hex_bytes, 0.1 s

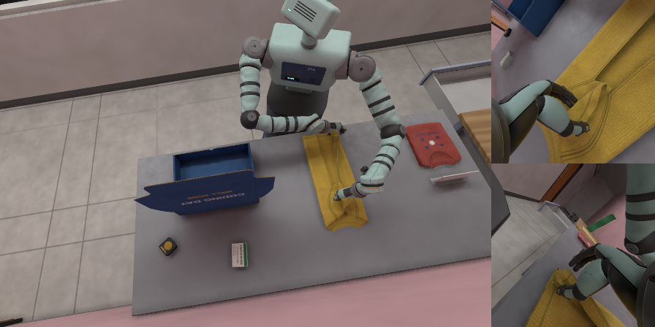R 396 1057 620, 30 95 3, 95 -31 10, 40, tips 13 13 104, 18 66 105, 4 65 105. L 387 1047 285, 34 94 4, 93 -34 12, 42, tips 12 -13 105, 18 -67 106, 4 -67 105. Base. Camera 1889, -5 92 40, 100 6 0

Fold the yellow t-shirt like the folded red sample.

8078017F68618118067F28008008008008008008008008008027F47F6860815802737800800800800800800800800800800800800
